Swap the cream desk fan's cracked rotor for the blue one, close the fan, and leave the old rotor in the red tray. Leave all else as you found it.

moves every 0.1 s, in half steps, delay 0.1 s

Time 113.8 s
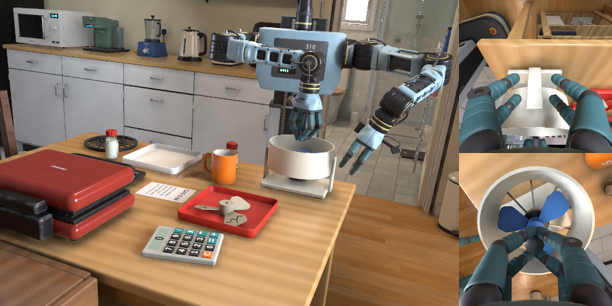C518 R559586566499600500431500572000t520494631i519506631m481504629r481492629e494527606 L593602551460590517460500408045t518531631i519469631m481469631r481530631e665533597

R494498502
hold
R497498503
hold
hold
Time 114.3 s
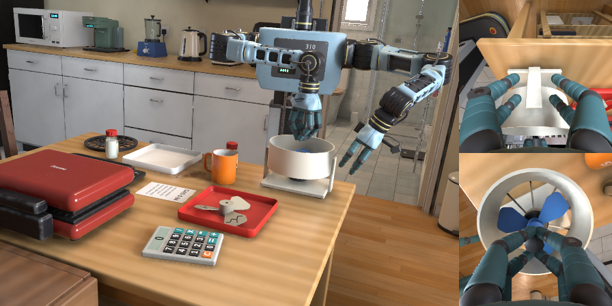C518 R559586566500600500431500572000t520494631i519506631m481504629r481492629e494527606 L593602551460590517460500408045t518531631i519469631m481469631r481530631e665532597

L490520508
L482540514500498500500
L474554517
L474554517500496500500
L477546513
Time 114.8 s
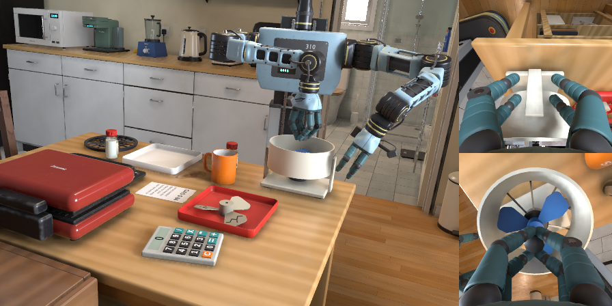C518 R559586566499600500431500572000t520494631i519506631m481504629r481492629e494527606 L591608552460590517461500408045t518531631i519469631m481469631r481530631e663535596

L483538511
L486528508
L490518506
L493510505
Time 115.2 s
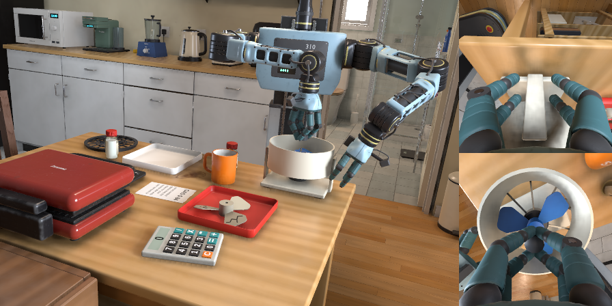C518 R559586566499600500431500572000t520494631i519506631m481504629r481492629e494527606 L588614554459590517462500407045t518531631i519469631m481469631r481530631e661538595

hold
hold
hold
hold
Lm500514500r500486500
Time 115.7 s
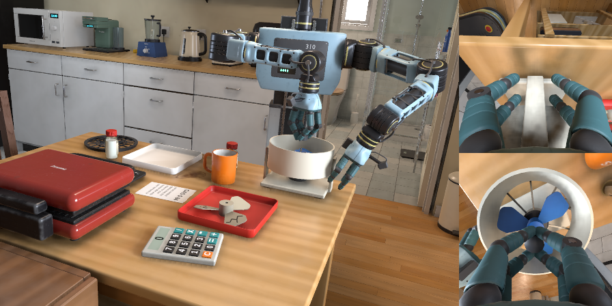C518 R559586566499600500431500572000t520494631i519506631m481504629r481492629e494527606 L587615554459590517462500407045t518531631i519469631m481469631r481530631e661538595

Lm500522495r500479495
Lm500522493r500478493
Lm500522492r500478492
Lr500479492
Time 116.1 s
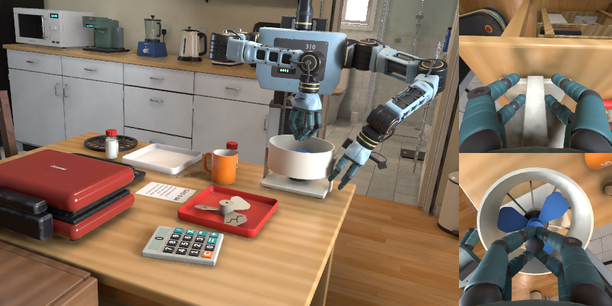C518 R559586566499600500431500572000t520494631i519506631m481504629r481492629e494527606 L587616554459590517462500407045t518531631i519469631m481478631r481521630e661538595

Lm500521492
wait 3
R497510503i500486493
R497522503m500492496r500509496
R497530503
R497530503t499507497i500487494
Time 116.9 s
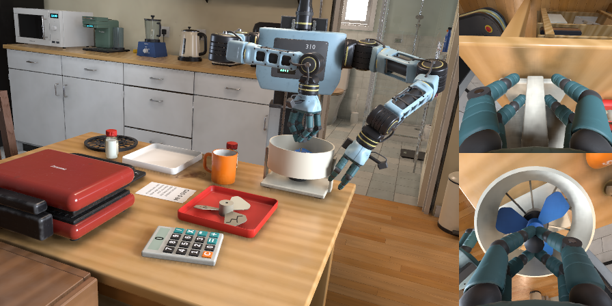C518 R559589566499600500431499572000t520494631i519506631m481504629r481492630e494529606 L587616554459590517462500407045t518531631i519469631m481478631r481521630e661538595

R497528503r500508497
R497526503
R497520503
R499516503
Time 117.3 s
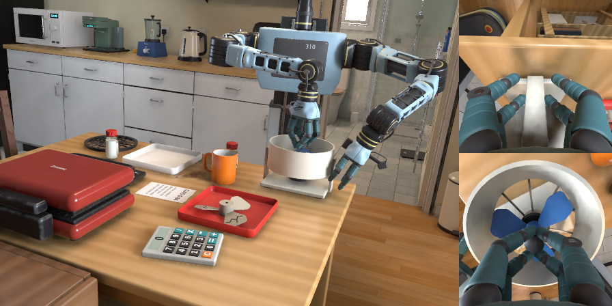C518 R558593566499600500431499572000t520494631i519506631m481504629r481492630e494531606 L587616554459590517462500407045t518531631i519469631m481478631r481521630e661538595

R499512503
R499508503m500493497
R499504503500506500500
R496502501500516500500i500486494m500492496r500509496
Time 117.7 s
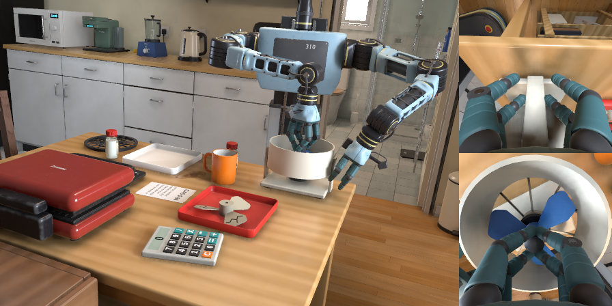C518 R559595566499600500431500573000t520494631i519506631m481505630r481492630e494532606 L587616554459590516462500407045t518531631i519469631m481478631r481521630e661538595

R496502501500538500500t499509496i500485493m500490495r500511495
R496502501499564498500t499510495i500483491m500488494r500512494e498500501
R496502501499600498500r500513494
R496502501499628498500m500488493
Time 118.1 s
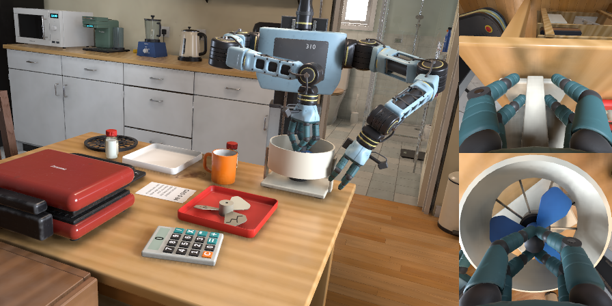C518 R559595566500600500456500590000t520495630i519506631m481504630r481493630e494532606 L588616554459590517462500407045t518531631i519469631m481478631r481521630e661538595

R496500500500648500500e506498498
R496500500500656500500i500483491 Le496496495
R496500500500660500500
R496500500499660498500m500488494
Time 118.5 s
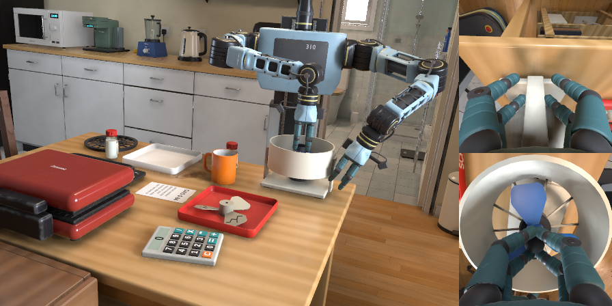C518 R559595566499600500537500593000t520497630i519504631m481505629r481493630e494531606 L587616554459590517462500407045t518531631i519469631m481478631r481521630e661538595

R496500500499660498500
R496500501500660500500e499504503
R496500501500660500500 Le497504499
R496500501500660500500e504496499
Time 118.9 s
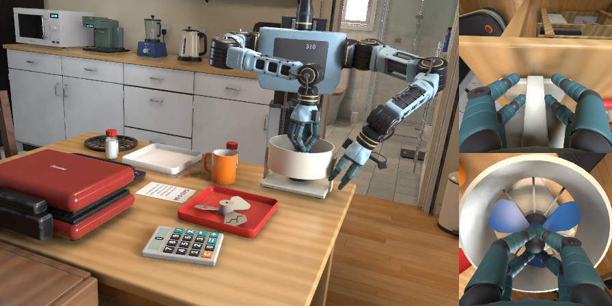C518 R559595566500600500595500530000t520497629i519504631m481505630r481493630e494532606 L587616554459590517462500407045t518531631i519469631m481478631r481521630e660537595

R494500502500660500500
R496498501500660500500
R497500503500660500500
R497500503498660501500
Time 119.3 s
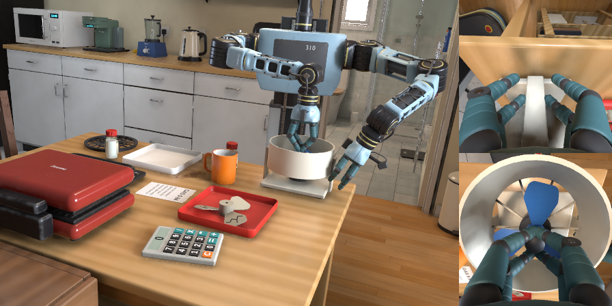C518 R559595566500600500584500445000t520497629i519504631m481505630r481493630e494532606 L587616554459590517462500407045t518531631i519469631m481478631r481521630e661538595

R497500503498660501500e502498499
R497498503498660501500 Le494494496
R497498503500660500500
R498498505499660498500
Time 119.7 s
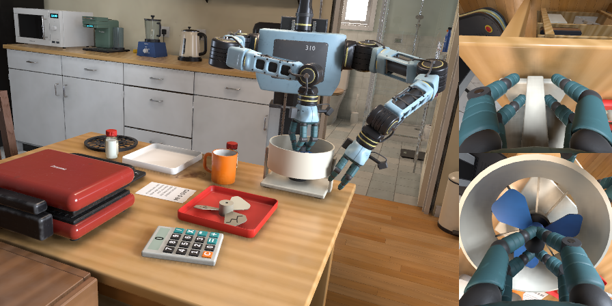C518 R559595565500600500510500401000t520497629i519504631m481505630r481493630e494531606 L587616554459590517462500407045t518531631i519469631m481478631r481521630e661537595

R498500505498658501500
R498498505498658501500
R498498505500658500500
R500498504500660500500e504502499
